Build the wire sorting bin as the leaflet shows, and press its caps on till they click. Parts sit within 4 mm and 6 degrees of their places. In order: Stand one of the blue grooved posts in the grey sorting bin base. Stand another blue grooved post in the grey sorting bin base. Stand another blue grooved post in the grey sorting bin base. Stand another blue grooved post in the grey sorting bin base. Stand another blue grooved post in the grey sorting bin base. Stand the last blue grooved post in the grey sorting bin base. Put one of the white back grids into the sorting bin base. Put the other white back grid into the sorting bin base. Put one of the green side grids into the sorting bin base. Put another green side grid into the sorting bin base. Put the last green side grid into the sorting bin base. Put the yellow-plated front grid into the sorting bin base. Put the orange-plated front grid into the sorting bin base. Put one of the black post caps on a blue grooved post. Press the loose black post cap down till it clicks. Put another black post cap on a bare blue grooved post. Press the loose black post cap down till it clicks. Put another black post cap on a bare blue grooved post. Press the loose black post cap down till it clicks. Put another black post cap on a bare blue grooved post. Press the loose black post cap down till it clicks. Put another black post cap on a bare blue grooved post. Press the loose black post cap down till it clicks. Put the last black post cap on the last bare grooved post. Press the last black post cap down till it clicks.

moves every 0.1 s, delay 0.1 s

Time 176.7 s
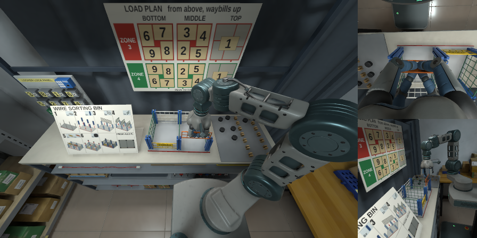C549 R520625333500600500432500573004t500489655i511500656m500512656r488500656e570547282

hold
R500499500
hold
hold
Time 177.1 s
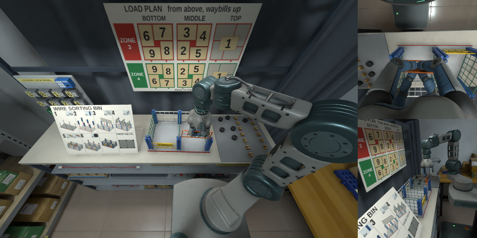C549 R521623333500600500432500573004t500489655i511500656m500512656r488500656e571547282

hold
hold
R498500500500499500500
R496501500
R496503501
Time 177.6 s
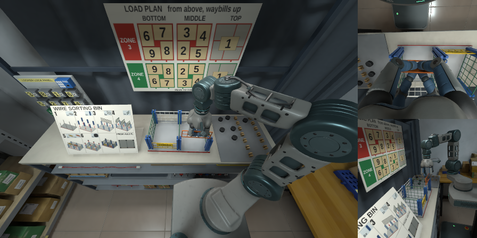C549 R520623333500600500432500573004t500489655i511500656m500512656r488500656e571547282

R499506500
R502506500
R503505500
R503505500
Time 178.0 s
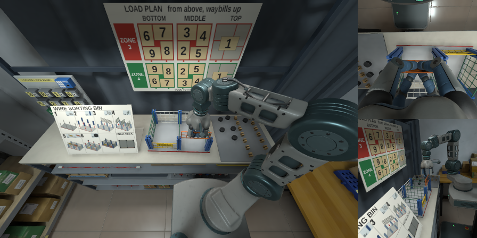C549 R520626333500600500431500573004t500489655i511500656m500512656r488500656e570547282

R502505500
R502505500
R502504500i474499482r524499485
Rt500514492i474499482r524499485
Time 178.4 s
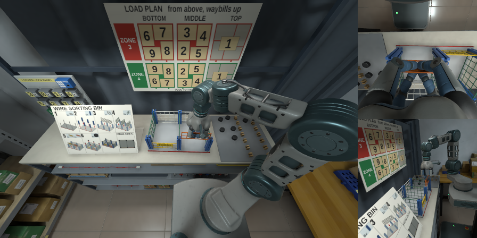C549 R520628333499600500431499572004t500489655i511500656m500512656r488500656e570547282

R502501499i474499481r524499484
Ri474499481r524499484
Ri474499481r524499484
Ri474499482r524499485
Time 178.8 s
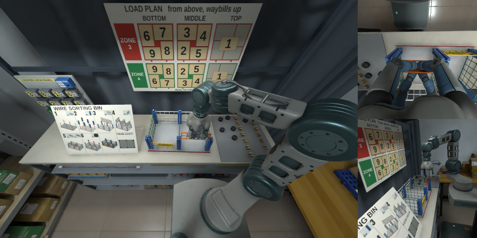C549 R520628333499600500431499572004t500489655i511500656m500512656r488500656e570547282

Ri474499482r524499485
Ri474499481r524499484
Ri474499481m500474481r524499484
R502502500i474499481r524499484
R500511500i474499481r524499484
R498521500i474499482r524499485
R498532500i474499482r524499485
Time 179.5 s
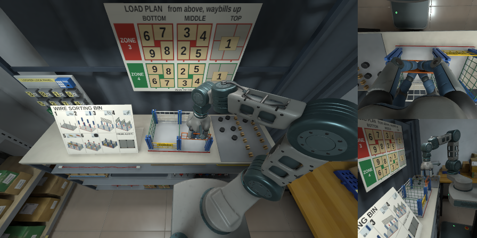C549 R520629333499600500431499573004t500489655i511500656m500512656r489500656e569547283

R499540500i474499482r524499485e488505507
R500544499i474499482r524499485
R500542499i474499481r524498484
R500533500i474499481r524498484
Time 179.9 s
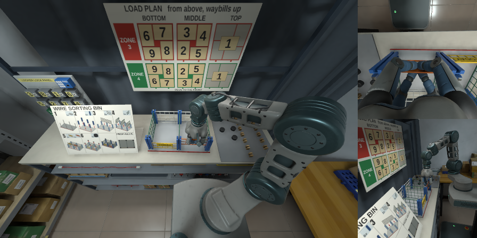C549 R519645333500600500431500573004t500489655i511500656m500512656r489500656e565548287

R500522500i474498482r524498485
R500510499i474498482r524498485
Ri474498482r524498485
Ri474498481r524498484
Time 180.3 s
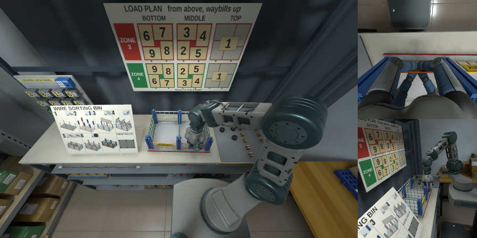C549 R519655333500600500431500573004t500489655i511500656m500512656r489500656e561550290

Ri474498481r524498484
Ri474498481r524498484
Ri474498482r524498485
Ri474498482r524498485
Ri474498482r524498485
Rt500510495i480499487m500479487r518499489
Rt500504498i493500496m500493496r506500497
Rt500499500i501500500m500501500r499500500
Rt500497500i503500500m500503500r497500500
Rt500495500i505500500m500505500r495500500
Rt500493500i507500500m500506500r493500500
Rt500492501i508500501m500507501r492500501
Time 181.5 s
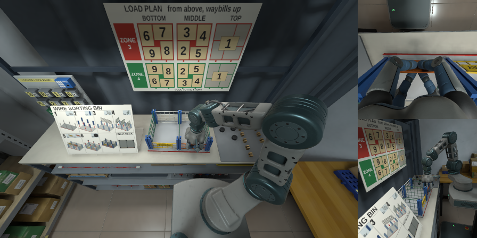C549 R519655333500600500431500573011t500485656i515500656m500515656r485500656e561550290

Rt500496501i505500501m500504501r495500501
R501498500t500499501i502500501r498500501
R500489500
R500476500
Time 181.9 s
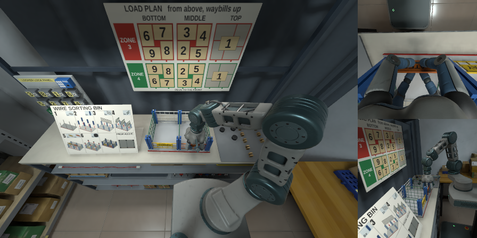C549 R519655333500600500431500573023t500479657i521500657m500521657r479500657e561550290

R501462501
R504454502t500493500i506500500m500507500r494500500
R514454504t500490500i509500500m500510500r491500500
R527460507
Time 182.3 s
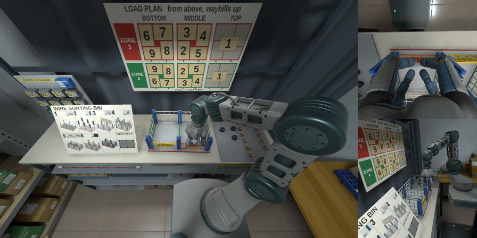C549 R520641333499600500431499573025t500478657i522500657m500522657r478500657e567548285

R541473511499499499500m500505500
R549487514
R552497515500499499500
R553501514
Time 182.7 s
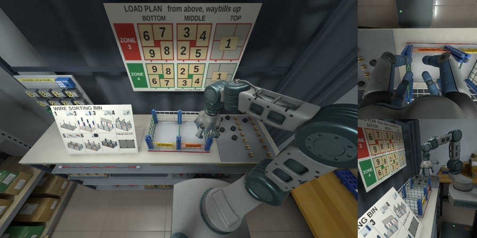C549 R535629337500600500431500572042t500469657i530500658m500531657r470500657e574547278

R553504514500499500500
R553507515
R552510515500499499500
R551512514
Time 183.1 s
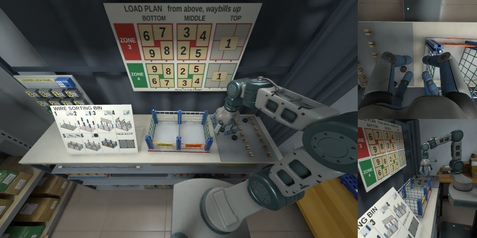C549 R557630343499600500429500571043t500469657i530500658m500531657r470500657e576547276

R550514514501499499500
R550516515
R545522513e510508516
R537528510e511510517
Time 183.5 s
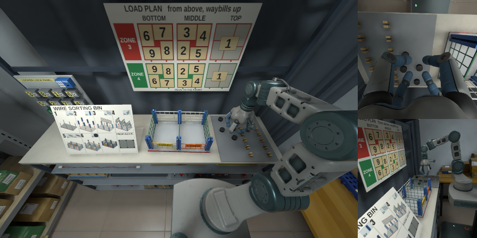C549 R582637349499600500429500570043t500469657i530500658m500531657r470500657e580549282

R522528506
R509523504501499499500
R502514502
R500505500
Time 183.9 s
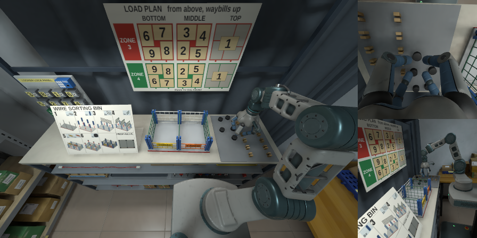C549 R590647351500600500428500570043t500469657i530500658m500531657r470500657e583551286

hold
hold
hold
hold
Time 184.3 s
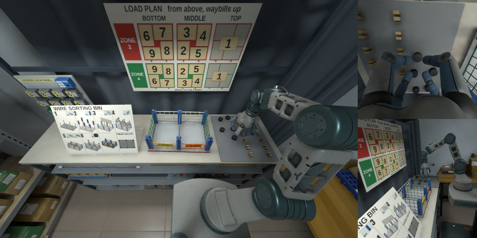C549 R590648351500600500428500569043t500469657i530500658m500531657r470500657e583551287

R500510500500501500500
R499522501500502500500
R499531501
R499533500
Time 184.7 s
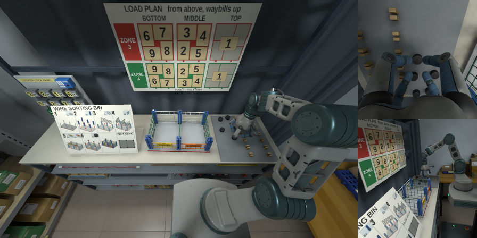C549 R590654352500600500429500571043t500469657i530500658m500531657r470500657e583552289

R500528499
R500520500t500504500i495500500m500495500r504500500
R500510500
R500503500500499500500t500504500i495500500m500495500r504500500
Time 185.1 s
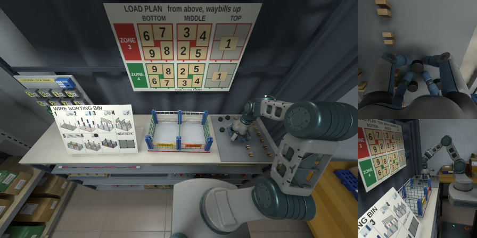C549 R590665351500600500429500571039t500471657i528500658m500529657r471500657e583555295

R500500500t500504500i495500500m500495500r505500500
Rt500504500m500496500
Rt500504500i499500500r501500500
Rt500503498i493500497m500493497r506500497
R500499500t500507496i486500493m500486493r513500493
R500489500t500510494i481500490m500481490r519500491
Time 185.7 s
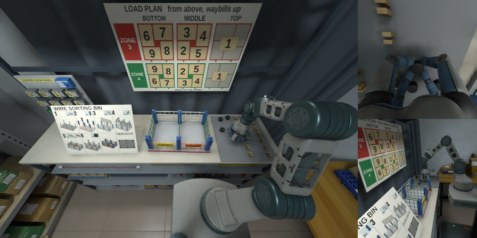C549 R590665352500600500429500570030t500475657i525500658m500525658r475500658e583555295

R500476500i482500491m500483491r517500492
R499463500t500510496i483500492m500484492
R497454500
R487452498
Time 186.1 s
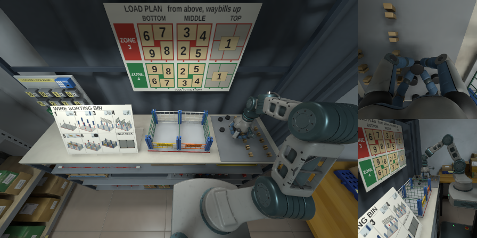C549 R590656351500600500429500570027t500476656i523500656m500523656r476500656e583553290

R476456497
R462468495
R453480494
R448487493
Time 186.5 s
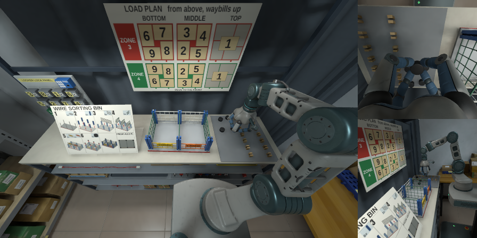C549 R580638350500600501429500570028t500476656i523500656m500523656r476500656e579549282

R447490494
R447491493
R447491493
R447491493
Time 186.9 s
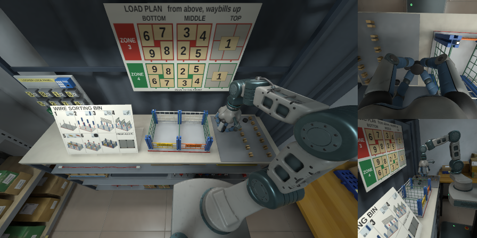C549 R555633347501600500429500570028t500476656i523500656m500523656r476500656e574547281

R447493493
R447493494
R447494494
R447495493e482504514
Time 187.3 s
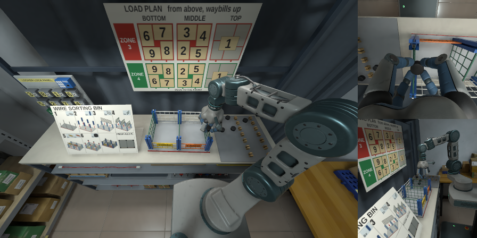C549 R535630345501600500429500570028t500476656i523500656m500523656r476500656e570547285

R447496493
R448496492
R446497494
R446499494
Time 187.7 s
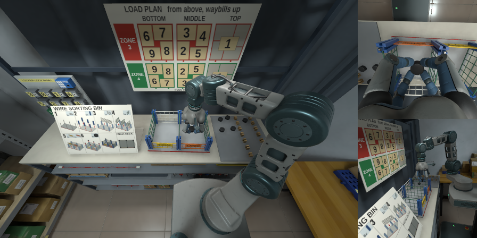C549 R510628342501600500429500570028t500476656i523500656m500523656r476500656e559549294

R447499493
R447499493
R447500493
R447501493
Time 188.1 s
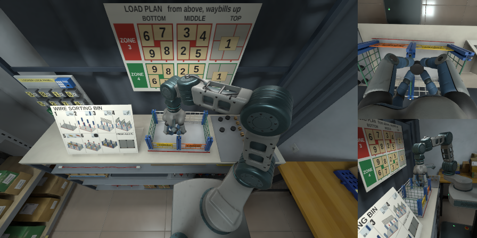C549 R490627340501600500429501570028t500476656i523500656m500523656r476500656e549551300

R447501493
R449501494
R452500494e462515510
R462500495e470513507
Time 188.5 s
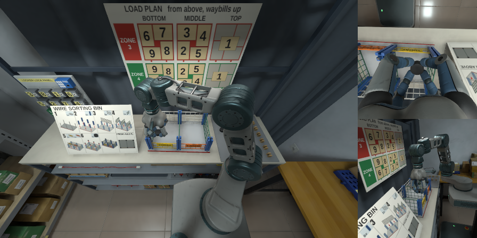C549 R468628337501600500429501570028t500476656i523500656m500523656r476500656e532554306

R474500496
R487500498
R495500499
hold
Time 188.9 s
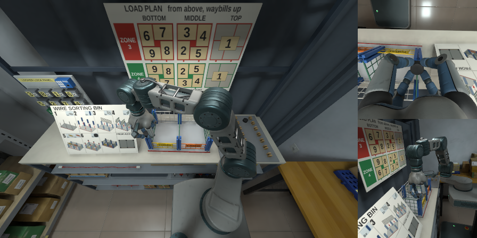C549 R456628335501600500429501570028t500476656i523500656m500523656r476500656e522558308

hold
hold
hold
hold
R501505500
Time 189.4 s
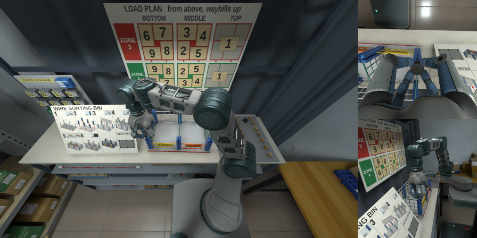C549 R455628335500600500429500570028t500476656i523500656m500523656r476500656e522558309

R501509500
R501510500
R500509500i484499493r517499492
R500508500
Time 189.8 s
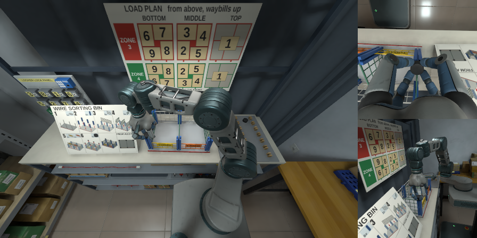C549 R456631336500600500429500570028t500476656i523500656m500523656r476500656e522558309

R500507500t500507497i488499495m500488495r513499494
R500504500t500502499i496500498m500496498r504500498
Rt500499500i501500500m500501500r499500500
Rt500497500i502500500m500502500r497500500
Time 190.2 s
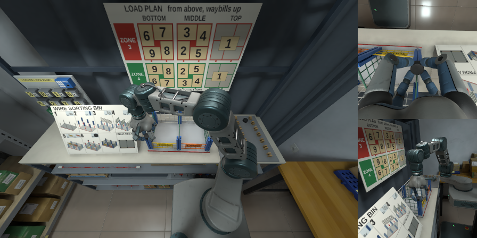C549 R456633336500600500429500570029t500476656i524500657m500523657r476500656e522559309

Rt500498500r498500500
hold
R500499500t500501500
R500493500
R500487501t500502501i496500501m500497501r503500501
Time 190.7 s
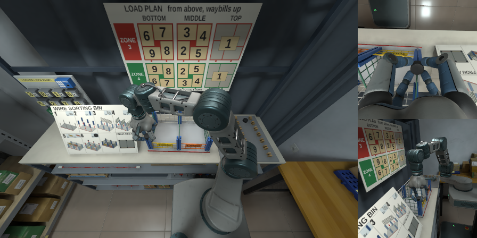C549 R456633336500600500429500570033t500473656i525500657m500525657r474500657e522559309

R500490500t500502501
R500496500t500500501m500499501r503500501
R500499500t500502499i496500498m500496498r503500498
Rt500506497i489500494m500489494r510500495
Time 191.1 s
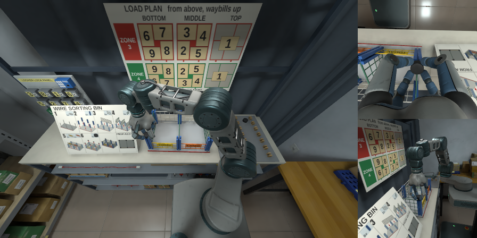C549 R456630336500600500429500570031t500474658i524500659m500525658r475500658e522558309

Rt500511495i483500491m500483491r517500492
R500501500i482500491m500483492r517500492
R500506500
R500511500
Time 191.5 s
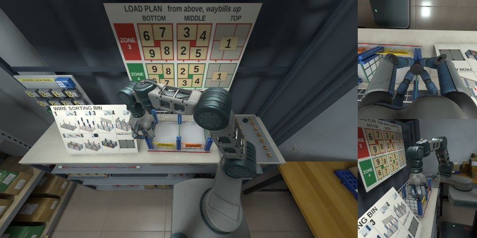C549 R456630336500600500429500570027t500476656i522500657m500522656r476500657e522558309

R501513500t500509496
R501513500i484500492
hold
hold
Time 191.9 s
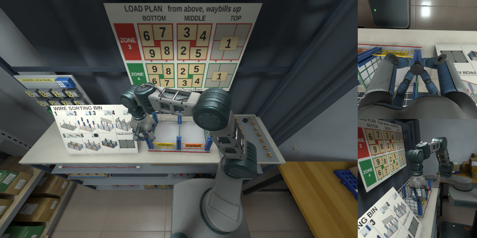C549 R455634336500600500429500570026t500477656i522500657m500522656r477500656e522559309

R500496501
R501488501500500500500t500507497i488500494m500488495r511500495
R501488500t500502499i496500498m500496498r504500498
R501494500t500499500i501500500m500501500r499500500
